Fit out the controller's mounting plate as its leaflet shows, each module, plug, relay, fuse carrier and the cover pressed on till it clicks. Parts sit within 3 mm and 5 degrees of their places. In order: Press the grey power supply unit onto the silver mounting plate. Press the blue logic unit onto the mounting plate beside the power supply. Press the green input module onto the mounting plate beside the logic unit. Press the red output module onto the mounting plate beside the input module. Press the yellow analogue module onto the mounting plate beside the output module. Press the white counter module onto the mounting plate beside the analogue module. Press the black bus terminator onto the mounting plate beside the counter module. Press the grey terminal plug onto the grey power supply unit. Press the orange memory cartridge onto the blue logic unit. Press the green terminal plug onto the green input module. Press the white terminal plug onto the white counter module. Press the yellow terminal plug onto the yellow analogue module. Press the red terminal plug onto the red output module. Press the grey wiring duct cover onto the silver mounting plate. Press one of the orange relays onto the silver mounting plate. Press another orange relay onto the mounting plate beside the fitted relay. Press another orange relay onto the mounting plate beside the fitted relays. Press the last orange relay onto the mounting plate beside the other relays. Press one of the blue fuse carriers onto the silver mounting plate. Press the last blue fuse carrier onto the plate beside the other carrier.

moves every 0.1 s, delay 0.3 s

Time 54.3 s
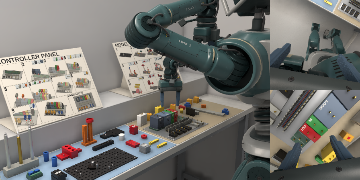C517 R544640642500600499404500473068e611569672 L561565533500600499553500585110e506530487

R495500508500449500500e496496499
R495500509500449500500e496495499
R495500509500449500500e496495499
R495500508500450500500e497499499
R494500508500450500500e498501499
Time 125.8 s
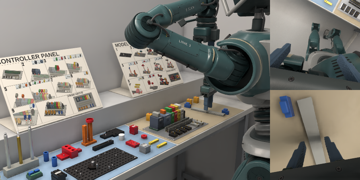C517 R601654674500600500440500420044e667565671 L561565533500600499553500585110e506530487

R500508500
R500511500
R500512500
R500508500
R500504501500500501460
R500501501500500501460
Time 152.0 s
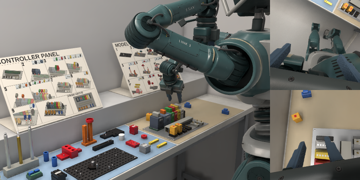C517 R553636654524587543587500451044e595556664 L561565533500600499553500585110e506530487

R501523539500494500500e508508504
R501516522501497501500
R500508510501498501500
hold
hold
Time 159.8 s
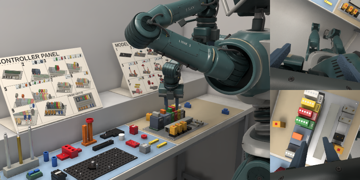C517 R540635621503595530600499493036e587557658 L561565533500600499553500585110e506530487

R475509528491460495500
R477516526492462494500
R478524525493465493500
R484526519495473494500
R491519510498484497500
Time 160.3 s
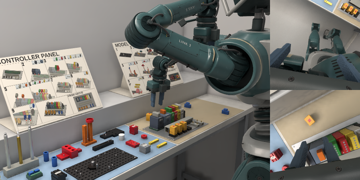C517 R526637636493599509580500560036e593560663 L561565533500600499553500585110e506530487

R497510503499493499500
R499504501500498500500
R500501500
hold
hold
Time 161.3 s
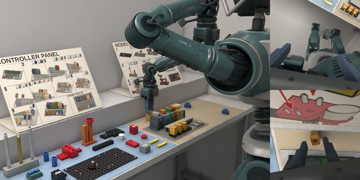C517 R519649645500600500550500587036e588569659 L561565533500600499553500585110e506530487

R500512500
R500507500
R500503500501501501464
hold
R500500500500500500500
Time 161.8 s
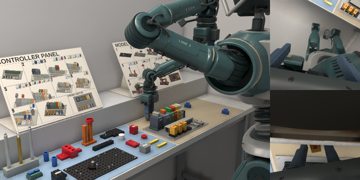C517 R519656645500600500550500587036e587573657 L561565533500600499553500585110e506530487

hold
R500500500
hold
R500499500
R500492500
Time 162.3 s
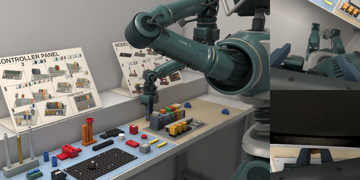C517 R519657645500600500550500587020e587573657 L561565533500600499553500585110e506530487

R500482500
R501468500
R503457498e506472508
R511456492500502499500e510471510
R521463484500504499500
R534478473499506500500
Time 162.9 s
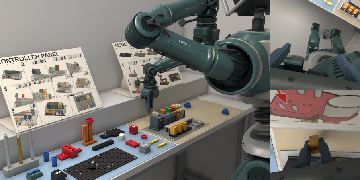C517 R519644644499600500550500587020e589566660 L561565533500600499553500585110e506530487

R544491465499508500500
R549499462500509499500
R550501461500509499500
R550502462499509499500
R548504463499508499500e509499505
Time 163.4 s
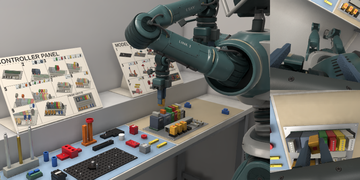C517 R535633631499600500559501581020e597558666 L561565533500600499553500585110e506531487

R539512470500507500500e501502501
R528520479500505500500e497509499
R515529488e494517498
R506532495
R501524499
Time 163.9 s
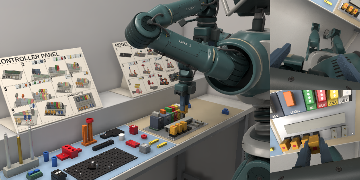C517 R559636613499600500570500571020e603557669 L561565533500600499553500585110e506530487

R499513500
R500506500
hold
hold
hold
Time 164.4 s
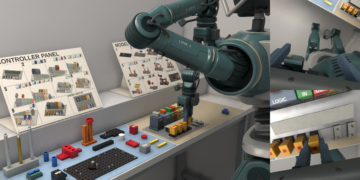C517 R562649611499600500571500571020e601565668 L561565533500600499553500585110e506531487

R500501500500501500500
R500502499
R500502499
R500503500
R500505500
R500506500
R500507500
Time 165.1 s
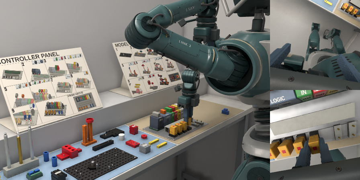C517 R562649610499600500571500570020e601565668 L561565533500600499553500585110e506531487

R500509500
R500512500
R500513500
R500511500
R500510500499500499500
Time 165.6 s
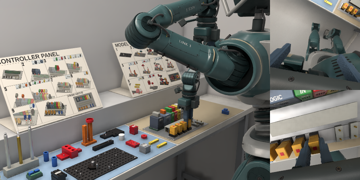C517 R562652610499600500571500570020e600567667 L561565533500600499553500585110e506531487

R500505500
R500501500
R500500500
hold
hold
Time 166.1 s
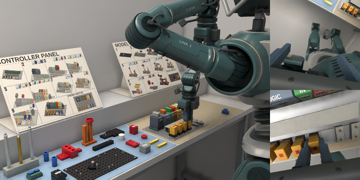C517 R562653610500600500571500570020e600567667 L561565533500600499553500585110e506531487

hold
R500500500500500500510
R500500500500500500506
R501498500
R500491500
R499484500
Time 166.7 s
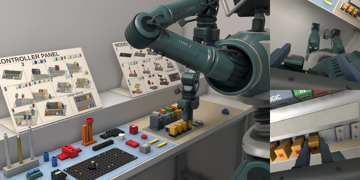C517 R562653610500600500571500570029e600567667 L561565533500600499553500585110e506531487

R500480500
R501480501
R503488504500503500500
R509497508500507500528
R521500519500515500500
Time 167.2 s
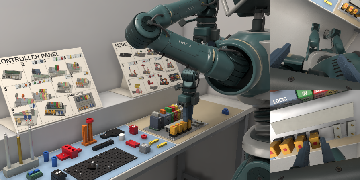C517 R562645610500600500571500570026e602563668 L561565533500600499553500585110e506531487

R533500531500523500500
R541500539500529500500e566497518
R545500543500532500500e576497512
R546500543500532500500e580499503
R547501543500533499500
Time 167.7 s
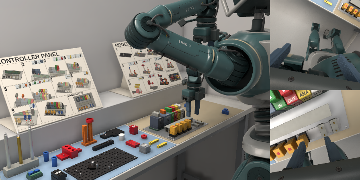C517 R571643619500600500585500553049e615563674 L561565533500600499553500585110e506531487

R547501544500533499500
R547500544500533500500
R547500544501533500500
R546501543501532499500
R543508541500531499500
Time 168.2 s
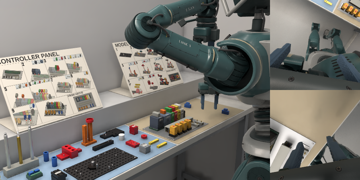C517 R596643643500600500600500494054e660563673 L561565533500600499553500585110e506531487

R538514536500527499500e531502474
R526514524500518499500e516503485
R513511512501509500500
R505507505501504500500
hold
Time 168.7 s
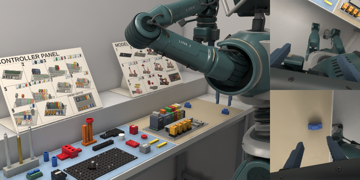C517 R622647667500600500578500437054e691565655 L561565533500600499553500585110e506530487

hold
hold
R500504500
R500509500
R500514500
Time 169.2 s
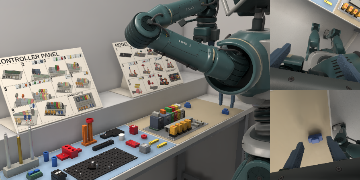C517 R625649669500600501574500433054e691565655 L561565533500600499553500585110e506530487

R500517500
R500516500
R500513500
R500508500
R499503500500500500460
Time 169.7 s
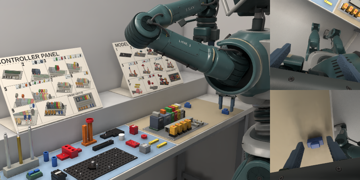C517 R625656669500600501574500433054e689564657 L561565533500600499553500585110e506530487

R500501499500500500460
R500500500500500500460
R500500500500500500460
hold
hold
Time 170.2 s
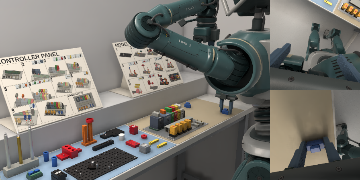C517 R625659669500600501574500433038e686564659 L561565533500600499553500585110e506530487

R500498500
R500491499
R497483497
R489478490
R479478481500501500500
R466486470
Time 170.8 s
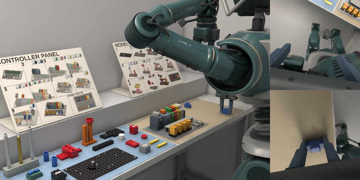C517 R625657669500600501574500433037e687564658 L561565533500600499553500585110e506530487

R457495461500501499500
R453499457499502500500
R453500457
R453500455
R452500456500502500500
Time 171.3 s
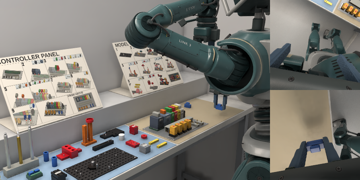C517 R610649656501600501573500432037e677563666 L561565533500600499553501585110e506530487

R453500458e421507507
R457500460e429505500
R468500470499501501500e449504495
R480500481
R491503492
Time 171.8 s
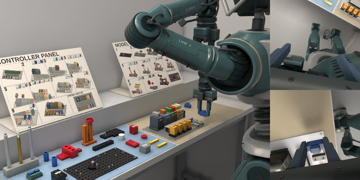C517 R581649630501600500571500430037e628566676 L561565533500600499553501585110e506530487

R497506497
R499505500
hold
hold
hold
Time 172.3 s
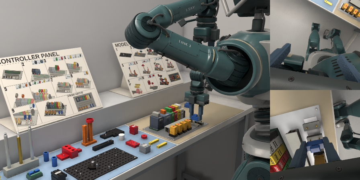C517 R573650622500600499571500429037e620568675 L561565533500600499553500585110e506531487

R501502500501500500500
R501504500
R500506500
R500507501
R500508500
R500509500
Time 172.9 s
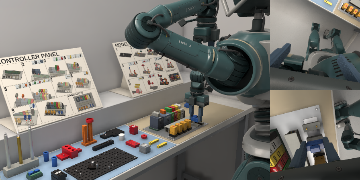C517 R574652622500600500571500429037e619569674 L561565533500600499553500585110e506531487

R500511500
R501513501
hold
hold
R501505501
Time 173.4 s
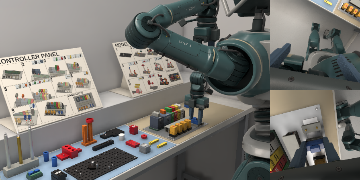C517 R574655622499600500571501429037e619571674 L561565533500600499553500585110e506531487

R501501501
R501500501
hold
hold
hold
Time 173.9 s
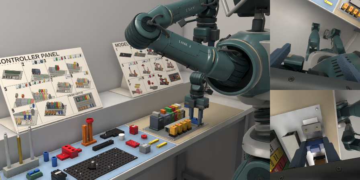C517 R574655622499600500571500429037e619571674 L561565533500600499553500585110e506531487

R501499501501500499510
R501499501501500499509
hold
R500500500
R499496499
R499489499499500501500
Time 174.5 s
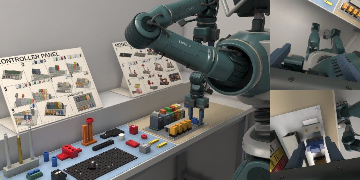C517 R574655622500600501571500429046e619570674 L561565533500600499553500585110e506531487

R500482500
R501479501
R500483507500500500508
R500492518500499500500e514489503
R501498533500498500500
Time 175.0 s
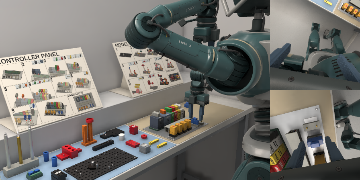C517 R574648622499600500571500429046e621567675 L561565533500600499553500585110e506531487

R502500548500497499500
R503501558500497499500
R503500561500496500500
R503500562500496500500
R502500561500496500500
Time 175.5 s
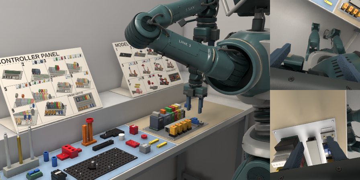C517 R575646643500600500573500432054e635563677 L561565533500600499553500585110e506530487

R502500562501496500500
R503500562501496500500e507496500
R503502559500497500500
R502505555501497500500
R502508542501497500500
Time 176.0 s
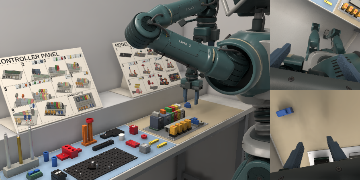C517 R576646677500600500578500437054e645562676 L561565533500600499553500585110e506530487

R501510524
R500508510
R500504503
hold
hold
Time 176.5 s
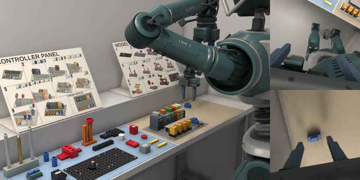C517 R578649695500600500580500440054e643563677 L561565533500600499553500585110e506530487

R500504500
R499509500500499500500
R499514500
R500518500
R500517500
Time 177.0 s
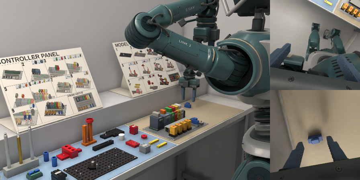C517 R577651696500600500581500441054e642564677 L561565533500600499553500585110e506530487

R500513500
R500507500
R500503500500500500460
R500501500500500500460
R500500500500500500460
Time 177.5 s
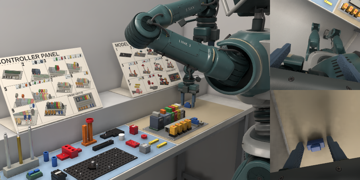C517 R577659696500600500581500441054e640567677 L561565533500600499553500585110e506530487

R500500500500500500460
R500500500500500500490
R500500500500500500490
R500498500500500500490
R500491499
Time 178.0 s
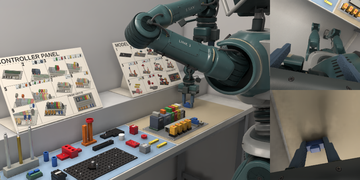C517 R577659696500600500581500441037e639567677 L561565533500600499553500585110e506530487

R500483496
R501478485500501500500
R502476472500502500500
R502484456500503500500e511491500
R502495443500504500500
R503500437500504499500
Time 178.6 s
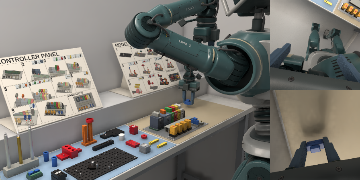C517 R578653693500600500580500440037e643565677 L561565533500600499553500585110e506530487

R504500436499505499500
R504500436499505500500
R503501436499504500500
R503501439499504500500
R503500443500504500500e471503501
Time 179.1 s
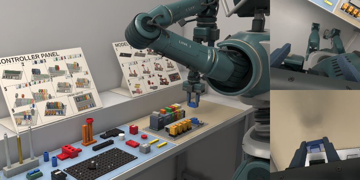C517 R579649660500600501575500434037e644563676 L561565533500600499553500585110e506531487

R502500457500503500500
R501501473499502500500
R501505488
R500507497
R500506500
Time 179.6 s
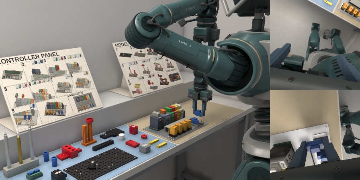C517 R580649632500600501571501430037e632565677 L561565533500600499553501585110e506530487

hold
R500500500
hold
hold
R499502500
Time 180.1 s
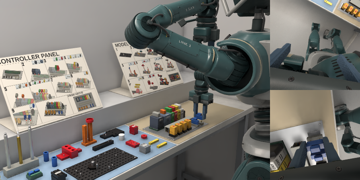C517 R580651629500600500571500429037e630567676 L561565533500600499553500585110e506530487

R499504500
R500506499500501500500
R500507500
R500507500
R500509500
R500512500
R500513500
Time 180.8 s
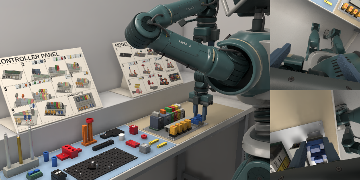C517 R580653629500600500570500429037e629568676 L561565533500600499553500585110e506530487

R500510500500500500500
hold
R500505500
R500500500
R500499500
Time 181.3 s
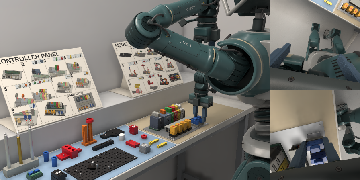C517 R580655629500600500570500429037e629569676 L562565533500600500553500585110e506530487

hold
hold
hold
R500499500500500500510
R500499500500500500509
hold
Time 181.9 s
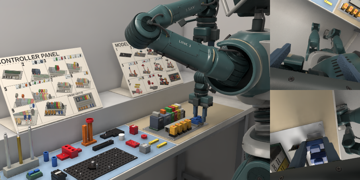C517 R580655629500600500570500429037e629569676 L561565533500600499553500585110e506531487

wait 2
R500500500
R500499500
R500494500
R500485500
R500472501
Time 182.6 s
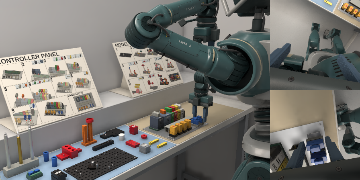C517 R580655629500600500570500429046e629569676 L561565533500600499553500585110e506530487

R502461504500500500534e513479502
R508455513
R514457524
R521469537
R526481546
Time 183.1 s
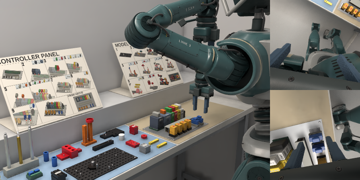C517 R581640630500600500570500429055e633564677 L561565533500600499553500585110e506530487

R528492551
R528498551
R526500546
R522501539
R515501527
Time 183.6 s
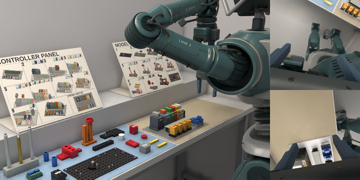C517 R595628656499600500570500429080e667560671 L561565533500600499553500585110e506530487

R508501514
hold
hold
R500500500
hold
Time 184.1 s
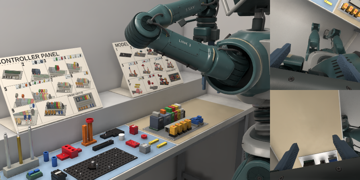C517 R602628668500600500570500429080e676562666 L561565533500600499553500585110e506530487

hold
hold
hold
hold
hold
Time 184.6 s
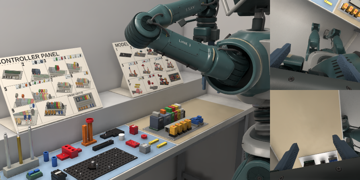C517 R602628668500600500570500429080e676562666 L561565533500600499553500585110e506530487

hold
hold
hold
hold
hold
